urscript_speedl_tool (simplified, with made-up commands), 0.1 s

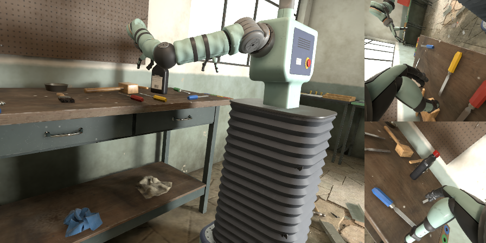R 171 23 1523, 0 100 0, -82 0 58, 81, tips 13 -10 103, 18 89 104, 3 90 105. L -190 35 1258, -32 88 34, -73 0 -69, 46, tips 12 -10 104, 18 -68 105, 4 -69 105. Base. Camera 1085, 2 23 97, 100 -9 0

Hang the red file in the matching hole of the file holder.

right: speedl(in_tool([0.000, 0.000, 0.000, 0.00, 0.00, 0.00]), a=5)
right: rq_move(0)
right: set_thumb([0.000, 0.000, 0.000])
right: set_index([0.000, 0.000, 0.000])
right: set_middle([0.000, 0.000, 0.000])
left: speedl(in_tool([0.026, 0.139, 0.146, 0.00, 0.00, 0.00]), a=5)
left: rq_move(110)
left: set_thumb([0.000, 0.000, 0.000])
left: set_index([0.000, 0.000, 0.000])
left: set_middle([0.000, 0.000, 0.000])
set_base([0.000, 0.000, 0.00])
